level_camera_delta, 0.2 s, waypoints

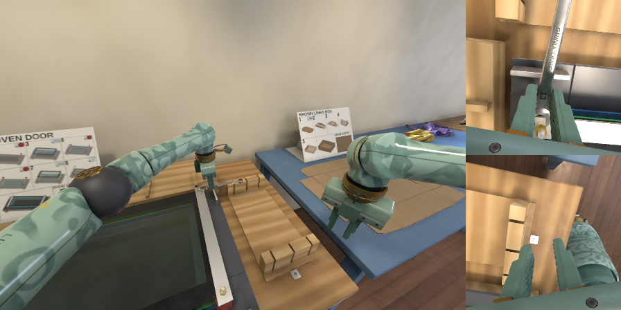R 263 349 241, 0 100 0, 69 0 -72, 24. L -85 405 472, 7 100 3, 21 2 -98, 16. Base. Head 0 30. Camera 536, 0 50 87, 100 0 0

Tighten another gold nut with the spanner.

R500500500 L496500499500499499484 B500500500
